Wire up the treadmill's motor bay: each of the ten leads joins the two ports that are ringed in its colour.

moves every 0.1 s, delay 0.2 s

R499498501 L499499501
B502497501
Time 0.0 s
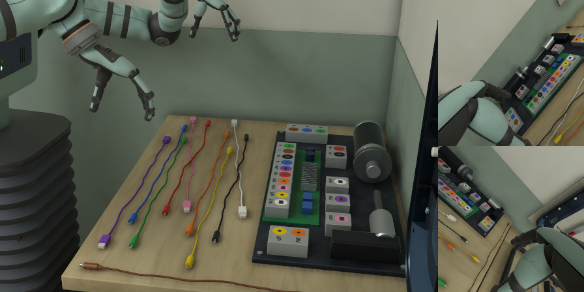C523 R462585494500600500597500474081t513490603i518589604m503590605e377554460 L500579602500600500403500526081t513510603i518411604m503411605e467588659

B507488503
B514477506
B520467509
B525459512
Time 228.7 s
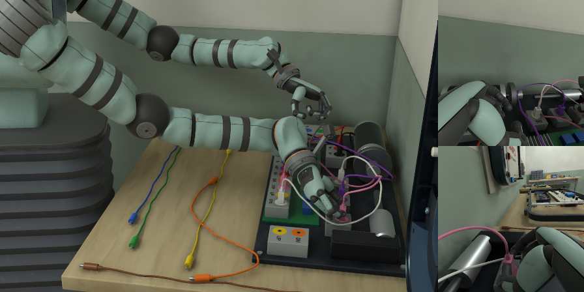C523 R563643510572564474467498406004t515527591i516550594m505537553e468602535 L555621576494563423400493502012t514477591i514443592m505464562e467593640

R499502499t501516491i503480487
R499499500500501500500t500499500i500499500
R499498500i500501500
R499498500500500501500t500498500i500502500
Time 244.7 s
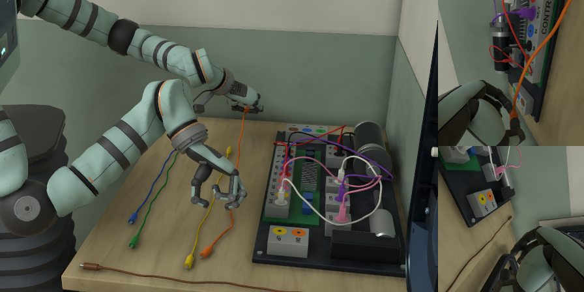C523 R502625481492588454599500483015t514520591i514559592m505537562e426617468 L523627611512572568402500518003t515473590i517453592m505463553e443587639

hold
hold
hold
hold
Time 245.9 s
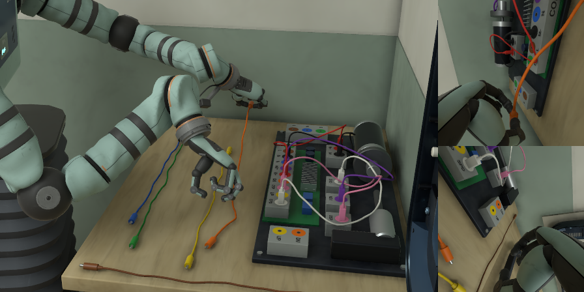C523 R500631498483588456594500465015t514520591i514559592m505537562e428620488 L524626614511572568401500516003t515473590i517453592m505463553e443587640

R498535509500506500500e499501504
R499522504e500500501
R499506501501501500500e501499500
hold
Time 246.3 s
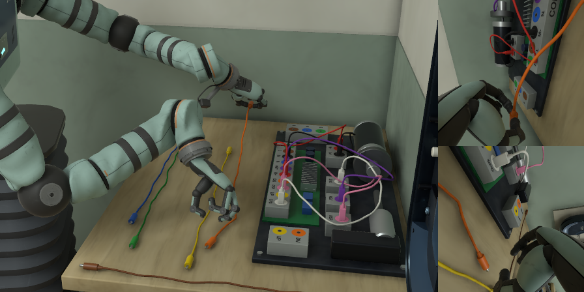C523 R499645503480588457590500457015t514520591i514559592m505537562e427621490 L524626614511572568401500516003t515473590i517453592m505463553e443587640

R499498500 Lt502492497
R499500500499500500500
R500506500493500503500
R500512500487501506500
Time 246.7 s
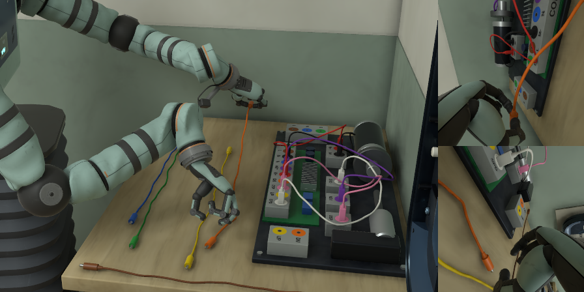C523 R499645503479588457590500456015t514520591i514559592m505537562e427620490 L524626614511572568401500516003t515473590i517453592m505463553e443587640

R500516501484501508500
R500516501485500507500
R499513500491500504500
R498511500
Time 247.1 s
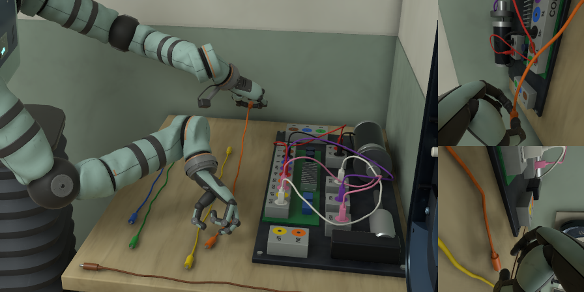C523 R499652503470574440590500456015t514520591i514559592m505537562e431618495 L524626614511572568401500516003t515473590i517453592m505463553e443587640

R498508499
R499505499
hold
hold
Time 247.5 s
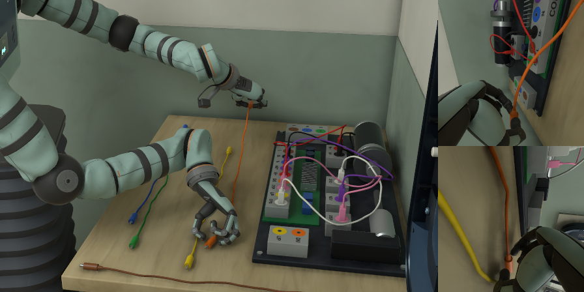C523 R499656502469572438590499455015t514520591i514559592m505537562e431618496 L524626614511572568401500516003t515473590i517453592m505463553e443587640

hold
R499498500t501505500i500495500
R499497500
Ri501495500
Ri501495500
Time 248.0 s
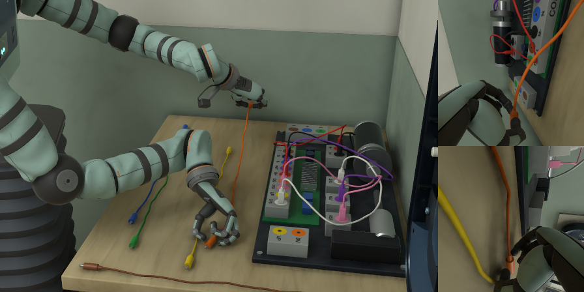C523 R499655502469572438590500455011t514523591i514556592m505537562e431618496 L524626614511572568401500516003t515473590i517453592m505463553e443587640

Rt500501500i500495500
Rt500502500i500495500
Rt500503500i500495500
Rt500503500i501494500
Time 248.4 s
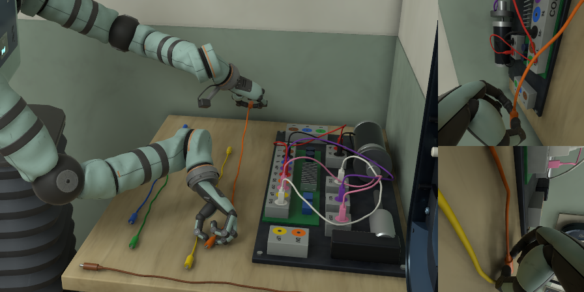C523 R499655503470572438590500456005t514525591i515550592m505537562e431618496 L524626614511572568401500516003t515473590i517453592m505463553e443587640

Rt500499500i500499500
Rt501505497i502493496m500500499
Rt502513493i503488491m500500497
Rt503518489i504484487
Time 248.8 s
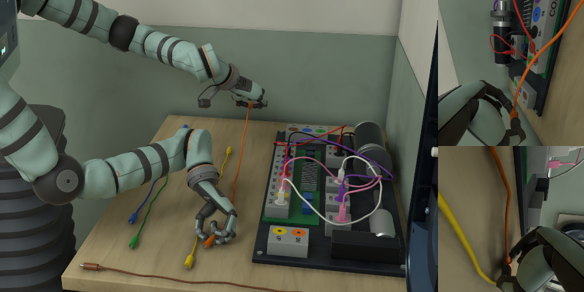C523 R499655503469572438590500455003t514526591i516548592m505537562e431618496 L524626614511572568401500516003t515473590i517453592m505463553e443587640

Ri503484488m500500497
Rt502520489i504482488m500500497
R499499499
Rm500500497
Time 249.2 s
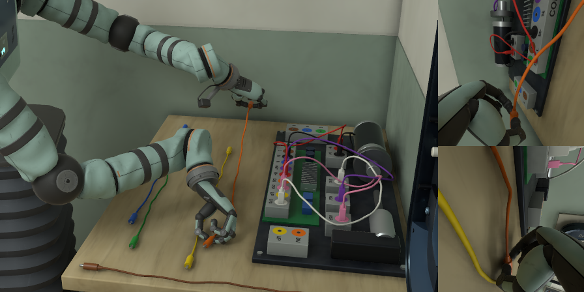C523 R499655503470572438590500456002t515527591i516547592m505537558e431618496 L524626614511572568401500516003t515473590i517453592m505463553e443587640

hold
hold
R498480501503500499500i504482486m500500498 L496492498494498499500
R498461504507499497500e497502500 L493486496488496498500
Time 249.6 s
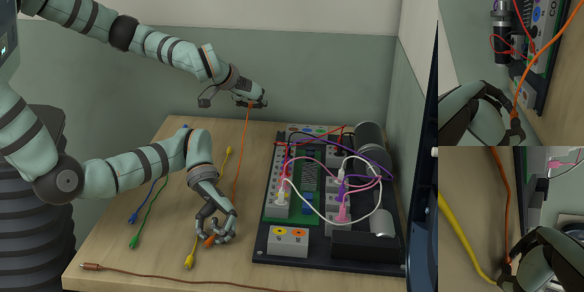C523 R499655503470572438590500456002t515527591i516547592m505537555e431618496 L524626614511572568401500516003t515473590i517453592m505463553e443587640

R498458507511499495500e497502501 L491486495486495497500
R497461509513499494500m500501499e497502504 L490489494485495497500
R497464511515499493500e497501507 L489491493484495497500
R498466512516500493500e498500510 L489493492484494497500
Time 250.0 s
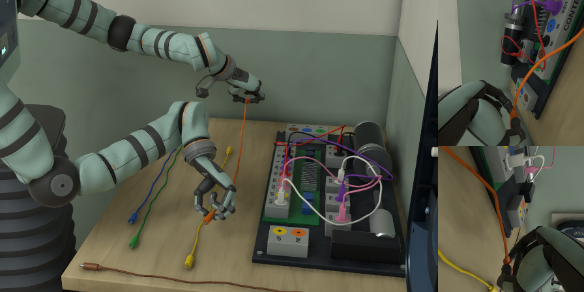C523 R499639506475583450590501457002t515527591i516547593m505537554e429619496 L521622611510584553401507509003t515473590i517453592m505463553e441588643

R498469513515500494500 L488493492484494497500
R498471514515499494500 L487493491484495497500e491506507
R498473513515499493500e501499507 L486493491484495497500e491506507
R498475512516499493500e502499501 L486493490484495497500
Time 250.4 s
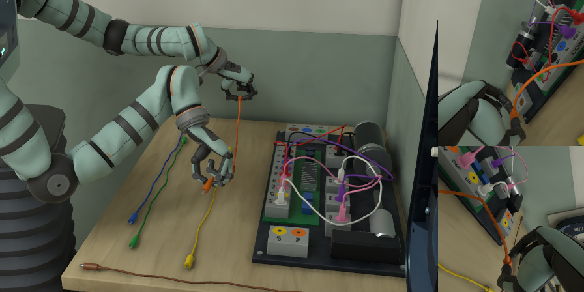C523 R499626513485595471591502458003t515527591i516547593m505538553e428619502 L516620607511594532401512499003t515473590i517453592m505463553e437591646

R498478510516499493500e502499498 L487493491484494498500
R498481507515499493500e502499496 L488493492485495498500
R498489503509499496500e502500496 L492495495491497498500
L497497498497499499500
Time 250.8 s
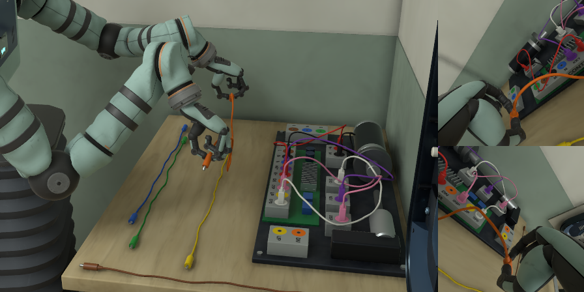C523 R498617518496600495592502460003t515527591i516547593m505538553e428619501 L511617602513599509402515487003t515473590i517453592m505463553e432595648

R500498500
hold
hold
hold
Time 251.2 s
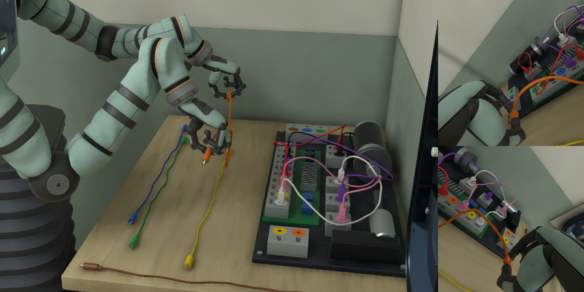C523 R499617519496600497592502461003t515527591i516547593m505538553e428619501 L510617602514599506402515486003t515473590i517453592m505463553e431596649

hold
L499499498
L499499498
R499499499
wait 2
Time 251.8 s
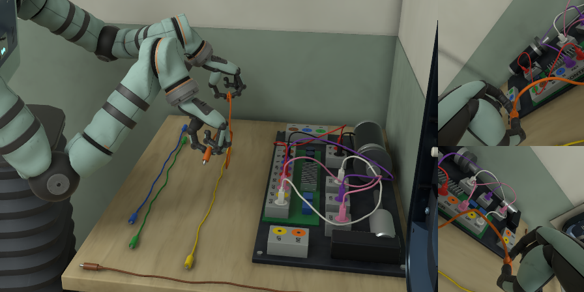C523 R499617518496600497592502461003t515527591i516547593m505538553e428619501 L510617602514599507402515486003t515473590i517453592m505463553e432596648

B500501497
B502504487
B505509472
B507514458
B509518447
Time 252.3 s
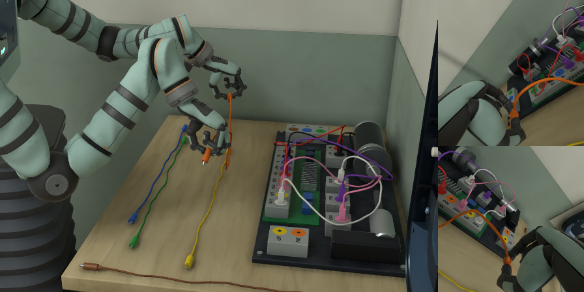C523 R498616516496600497591502458003t515527591i516547593m505538553e427619501 L512617599515599506402515489003t515473590i517453592m505463553e436596648

B512521438
B513523432
B513524428
B513524428
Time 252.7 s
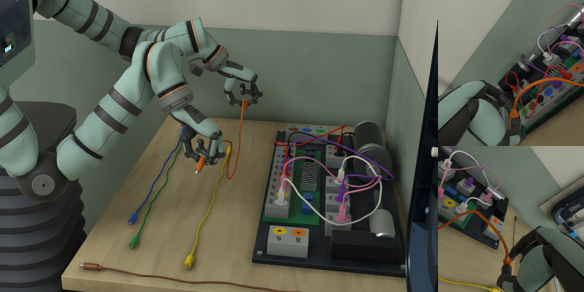C523 R494617505496600498582502443003t515527591i516547593m505538553e421619502 L522617584515599504401515506003t515473590i517453592m505463553e457596645

B513522431
B511520438
B509518447
B508514458
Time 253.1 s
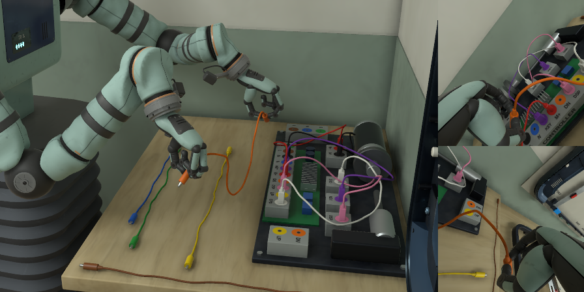C523 R487616492495600499568502427003t515527591i516547593m505538553e415619504 L531617564516599500405515526003t515473590i517453592m505463553e480596637

B505509472
B502504487
hold
hold
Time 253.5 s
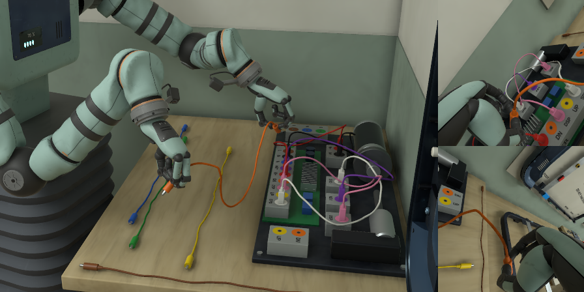C523 R483617486495600499560502420003t515527591i516547593m505538553e412619506 L534617552515599499408515537003t515473590i517453592m505463553e489596631

hold
Lt503492497
hold
hold
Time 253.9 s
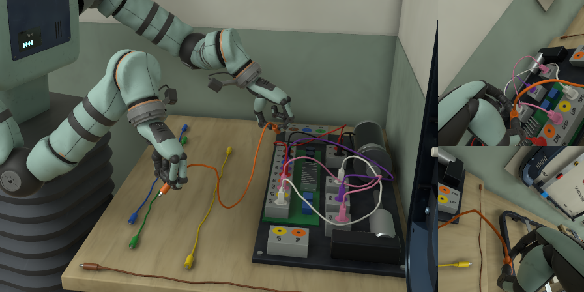C523 R482617485495600499560502420003t515527591i516547593m505538553e413619506 L534617551516599499408515537003t516473590i517453592m505463553e489596632

hold
hold
hold
hold
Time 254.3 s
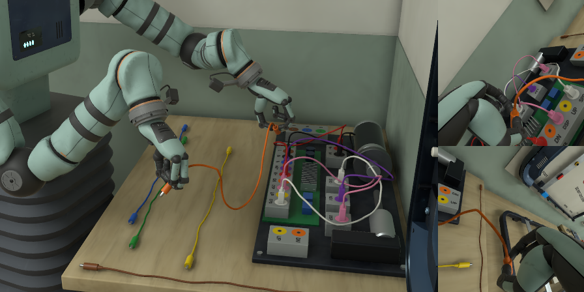C523 R482617486495600499560502420003t515527591i516547593m505538553e413619506 L534617552516599499408515537003t518473591i517453592m505463553e489596632

R503497509502496498500 L500496501495502504500
R508496518504492496500 L501494501489504508500t499492496
R511499525505491495500 L502495502487505510500
R513503529504492496500 L502496501487506510500
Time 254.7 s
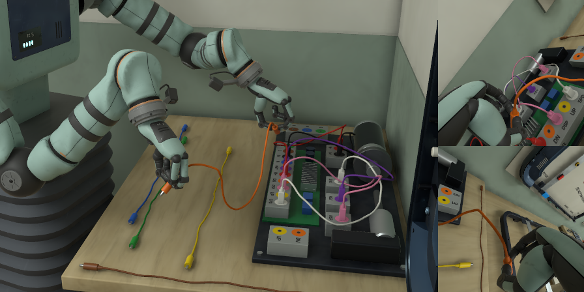C523 R483616488497600501563503423003t515527591i516547593m505538553e413619506 L534616551512599493409513538003t518473591i517453592m505463553e489595634

R514506531503494497500e501499499 L502498500487506510500
R515507531503495497500e502498492 L503502500488505510500
R515508530504495497500e504496485 L504504500488505510500
R514509530504494497500e505494480 L504506499487505510500
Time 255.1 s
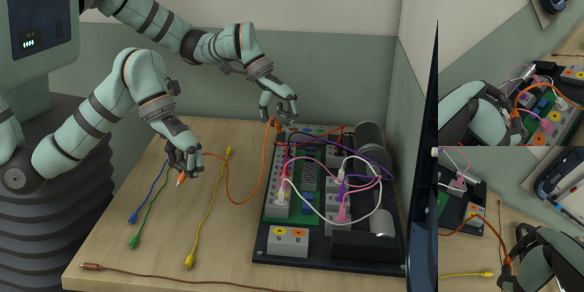C523 R490618501502600506571503430003t515527591i516547593m505538553e413619506 L535616551495596474410507544003t517473591i517453592m505463553e488595640

R513509529503495497500e507491478 L503508499487505509500
R514510529503495497500e510488478 L503511499487505509500
R514510530504495497500e512486479 L503513500487505510500
R514509530504494496500e515484481 L503515500488505510500
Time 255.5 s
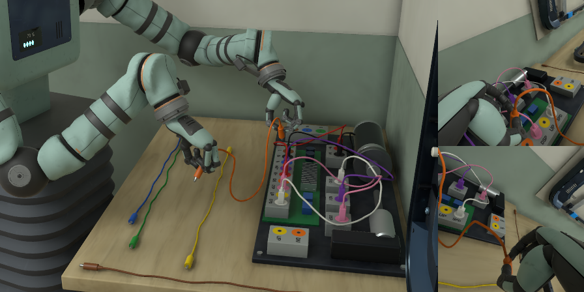C523 R497623515506599510577503436003t515527591i516547593m505538553e417615498 L537619550478588457413503550003t517473591i517453592m505463553e486598642

R514508530504493496500e516482483 L503517499488505509500
R513509529505493496500e516481485 L503520499488504509500
R511513522505492496500e509487488 L502526499490503507500t500491496i501509495
R507516515505492496500e501495492 L500530499494502504500t500489494i501511493
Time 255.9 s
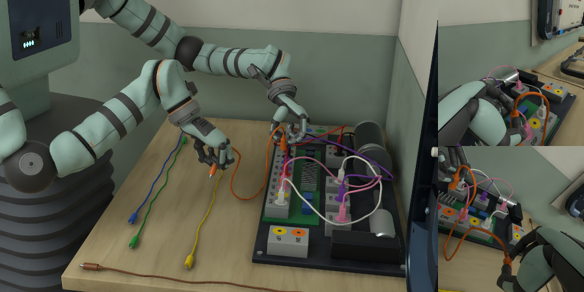C523 R503628528509598516582502443003t515527591i516547593m505538553e424608491 L538627550462574444417500556003t517473591i517453592m505463553e483602639

R503511508504495497500 L499519499497501502500t500487493i501512492
Lt501485492i501514490
L498499500t501486492i501513491
Lt501490495i502509495m500499499
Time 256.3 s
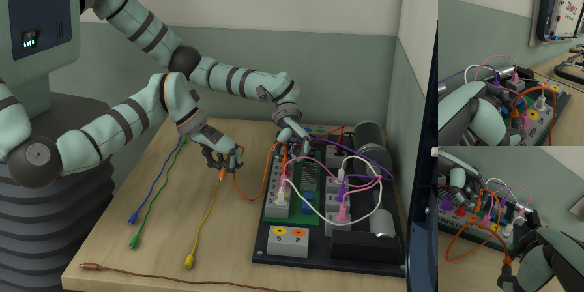C523 R507634534512597522587501451003t515527591i516547593m505538553e424607489 L539636549456566439419500558003t516473591i516453592m505463553e481605635

Lt500492496i502508496
Li500508495
hold
hold
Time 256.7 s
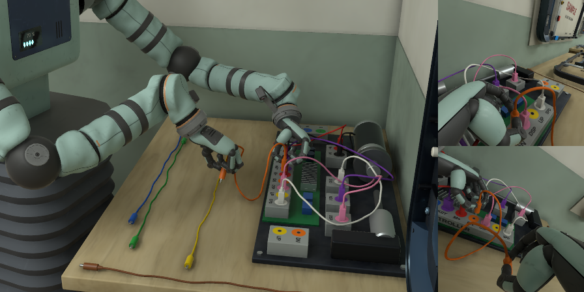C523 R506634534512597523587501451003t515527591i516547593m505538553e424607489 L539637549456566439419500558003t516473591i518453592m505462552e481605635

hold
hold
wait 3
L499502499499500496500
L500506499498500494500
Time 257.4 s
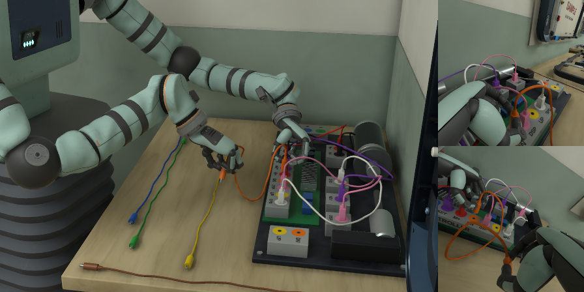C523 R506634534512597523587501451003t515527591i516547593m505538553e424607489 L539637549457566439419500558003t516473591i515453592m505462552e481605635

L499506500499500496500
L499505500500500498500
L499503500t499490495i502509495
L498502500
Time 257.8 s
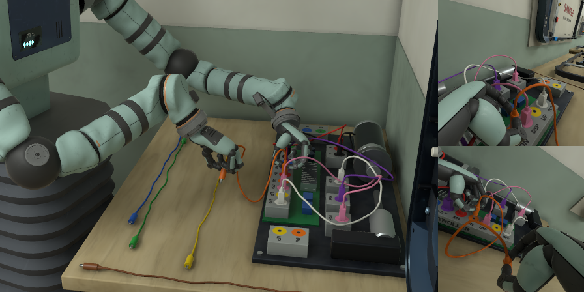C523 R506634534512597523587501451003t515527591i516547593m505538553e424607489 L539640549461568438419506558003t516473591i515453592m505462552e479607634

L498501499
L499501499
Lt500488494i501511493
Lt500486493i501513492
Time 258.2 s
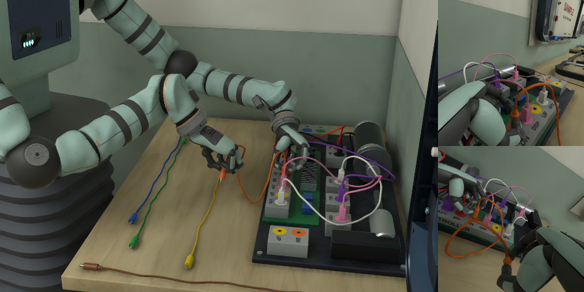C523 R506633535512597523587501451003t515527591i516547593m505538553e424607489 L539641549461568438419506558003t516473590i517453592m505462552e479607633

L499500499t501485492i502515491
Lt501483491i503516490
Lt502478487i504520485m500501501
L498502500500500499500t503471479i506525477
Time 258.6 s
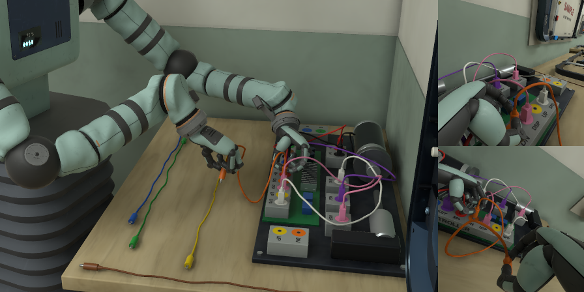C523 R506634534512597523587501451003t515527591i516547593m505538553e424607489 L539641549461568438419506558003t516473591i516453592m505462552e479607633

L498503501500500498500t503470477i507526475
L498504500t503470477
L499504499t503470476i507527474
L499504499
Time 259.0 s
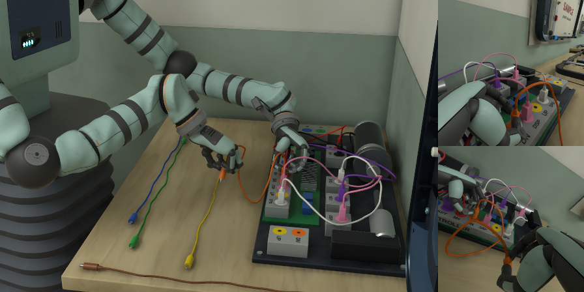C523 R506633535512597523587501451003t515527591i516547593m505538553e424607489 L539642550462568438419507558002t517473591i516453592m505463553e478608633

hold
Lt502470474
hold
hold
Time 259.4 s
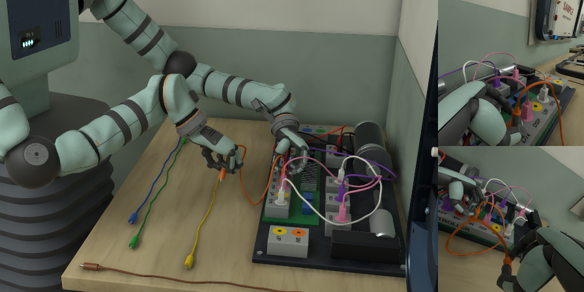C523 R506634534512597523587501451003t515527591i516547593m505538553e424607489 L539642549462568438419507558002t518472592i515453592m505463553e478608633

hold
hold
L499502501494501503500
L500503502489501505500
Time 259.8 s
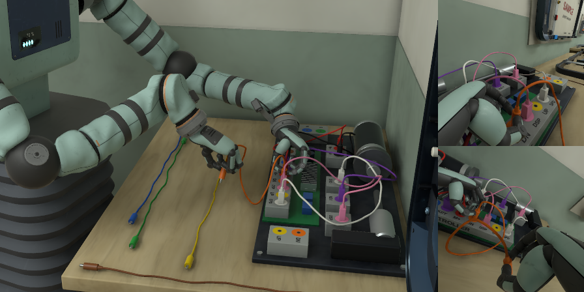C523 R506634534512597523587501451003t515527591i516547593m505538553e424607489 L539642549462568438419507558002t519472592i515453593m505463553e478608633

L499504501492500503500i508528473
L499504500498500501500
L499504500
hold
